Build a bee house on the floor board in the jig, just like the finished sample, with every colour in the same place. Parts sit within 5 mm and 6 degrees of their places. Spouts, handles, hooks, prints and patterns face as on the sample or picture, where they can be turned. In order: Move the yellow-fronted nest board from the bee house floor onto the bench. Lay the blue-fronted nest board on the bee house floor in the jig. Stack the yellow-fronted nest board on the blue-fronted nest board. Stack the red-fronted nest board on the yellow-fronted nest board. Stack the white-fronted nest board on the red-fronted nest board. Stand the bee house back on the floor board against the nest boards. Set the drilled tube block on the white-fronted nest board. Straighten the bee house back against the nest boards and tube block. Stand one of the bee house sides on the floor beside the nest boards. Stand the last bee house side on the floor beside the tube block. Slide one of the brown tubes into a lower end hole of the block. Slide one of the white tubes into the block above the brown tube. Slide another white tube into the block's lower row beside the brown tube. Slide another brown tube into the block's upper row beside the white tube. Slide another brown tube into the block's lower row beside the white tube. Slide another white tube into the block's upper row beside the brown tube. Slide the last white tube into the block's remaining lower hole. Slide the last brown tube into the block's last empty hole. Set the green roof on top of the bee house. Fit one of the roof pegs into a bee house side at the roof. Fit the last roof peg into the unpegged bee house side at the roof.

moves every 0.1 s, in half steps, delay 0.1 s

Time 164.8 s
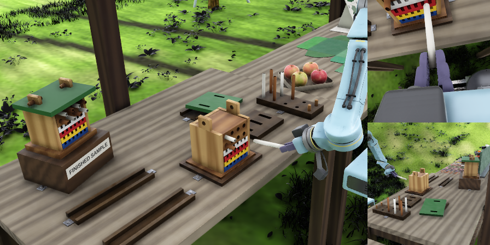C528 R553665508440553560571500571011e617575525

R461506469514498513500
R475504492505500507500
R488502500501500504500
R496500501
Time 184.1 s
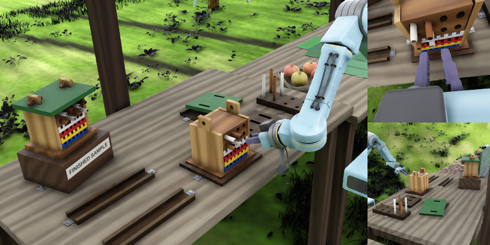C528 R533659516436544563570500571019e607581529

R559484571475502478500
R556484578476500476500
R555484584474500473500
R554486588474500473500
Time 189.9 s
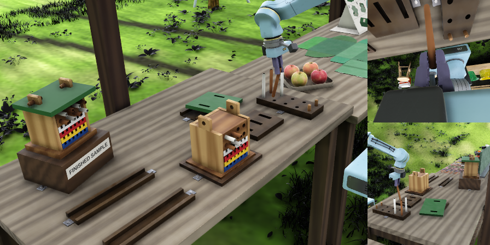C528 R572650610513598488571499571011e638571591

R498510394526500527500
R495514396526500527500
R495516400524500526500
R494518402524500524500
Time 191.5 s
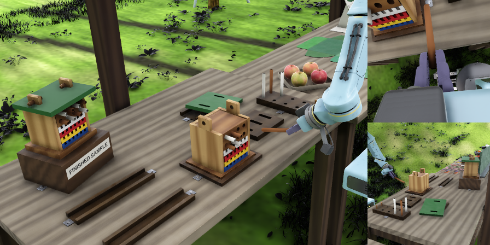C528 R562662525446565554571499571011e623569542

R455518429521498522500
R460516449517498517500
R472510475510500512500
R481504493505500507500
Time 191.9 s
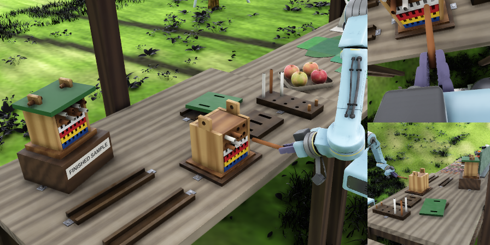C528 R553666509437546563570500571011e610580525

hold
R498500502
hold
hold
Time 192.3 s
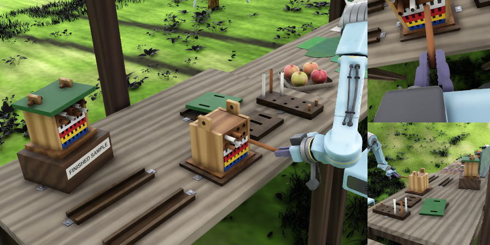C528 R550666508436542564570500571011e608582522

R497500504
R493502507
R486502512
R481504515
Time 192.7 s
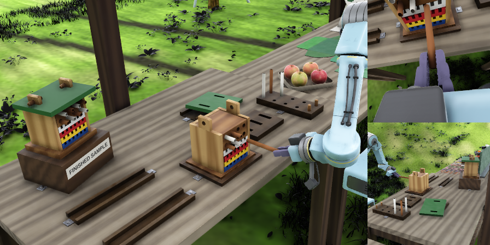C528 R549666509436542564570500571011e608582523

R479502519
R479500519
R483500515
R486500512
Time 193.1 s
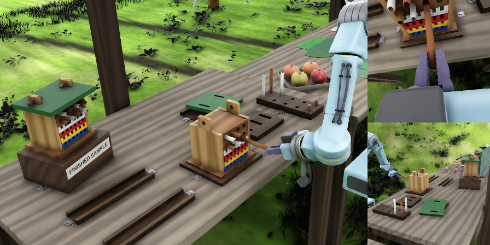C528 R544667513436542564570500571011e607583525

R488500510
R490500509
R495500507
R497500504
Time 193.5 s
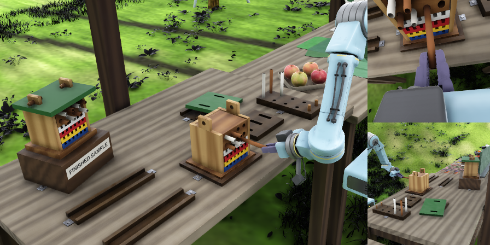C528 R542667515436542564570500571011e606583527

R498500502
hold
hold
hold
R497500504
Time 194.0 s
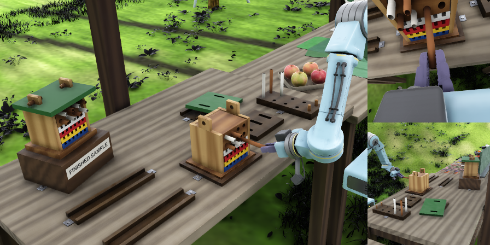C528 R542667515436542564570500571011e606583527

R492500509
R483500517
R476500524
R471502529
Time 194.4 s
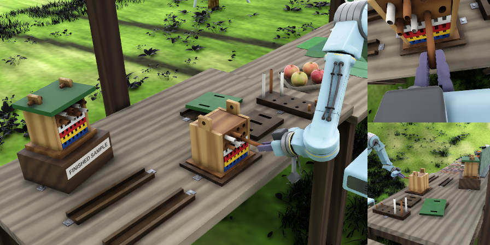C528 R539667518436542564571500571011e605583528

R471500529
R470500531
R468500531
R471500529
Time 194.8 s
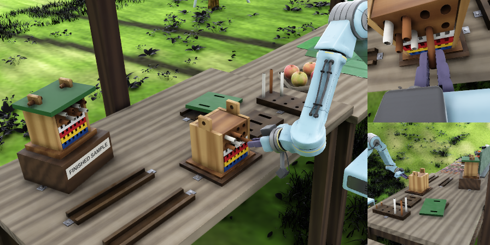C528 R532667526436542564571500571011e602584533

R476500524
R481500517
R488500512
R495500507
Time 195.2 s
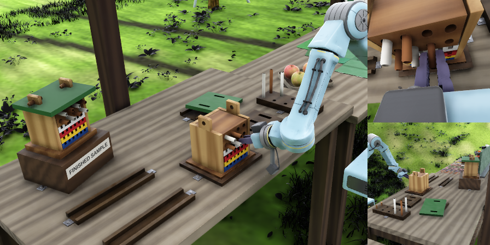C528 R527667530436542564570500571011e601585535

R497500504
hold
hold
hold
R500500500500500498508
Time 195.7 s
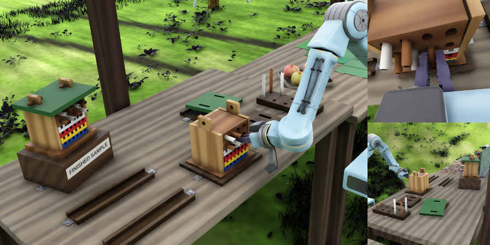C528 R527667530436542564570500571011e601585535

hold
R500500500500500500500
hold
hold
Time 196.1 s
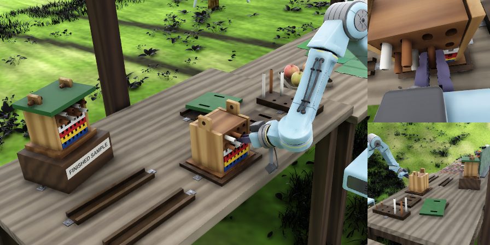C528 R527667530436542564570499571012e601585535

hold
hold
R498500500
R498500498
R498500498
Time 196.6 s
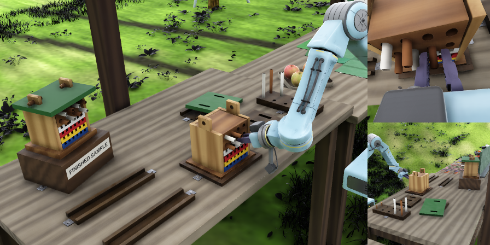C528 R527667530436542564570499571019e601585535

hold
hold
R507500495
R515500486
R527498472
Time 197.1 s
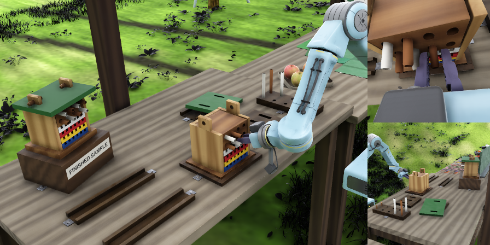C528 R527667530436542564570499571019e601585535

R539498464
R551496464498500498500
R557490477495500495500
R557480510490500488500
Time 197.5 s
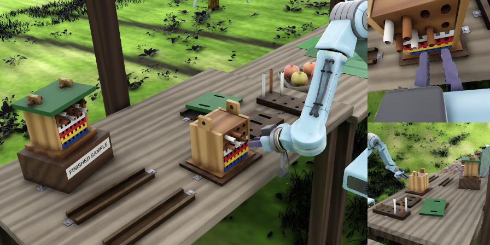C528 R535666523436543564570500571019e604583531

R557472544483500483500
R555468570477500478500
R553468582476500476500
R552472588476500476500
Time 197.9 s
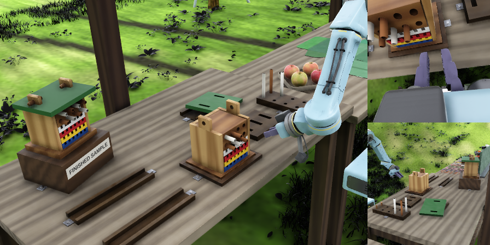C528 R547661530442557558570500571019e616572542

R550476588476502476500
R546480589476502476500
R543484593474500475500
R539486590476500476500
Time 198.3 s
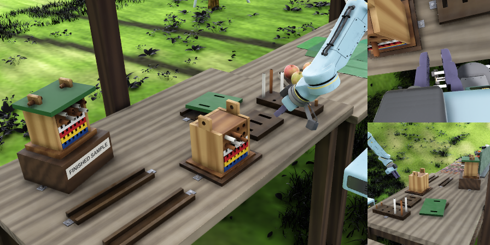C528 R558655549454576546570500571019e637562554

R533490581477500478500
R529492580477500478500
R530494584477500478500
R528494588478500476500
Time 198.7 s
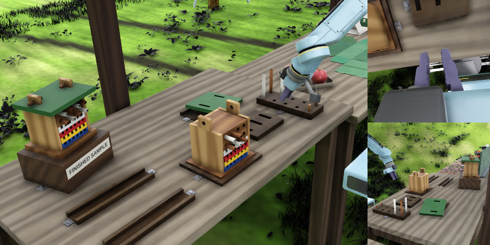C528 R567653571471591528570500571019e650559559

R527496592476500474500e495506552
R526498598474500473500
R526500600474500473500
R523502601474498473500
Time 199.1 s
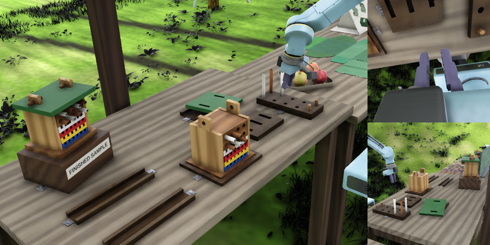C528 R573652589487598513571500571019e649561568

R521504603474498475500
R519504603476500476500
R517506602476500474500
R515510600474498473500
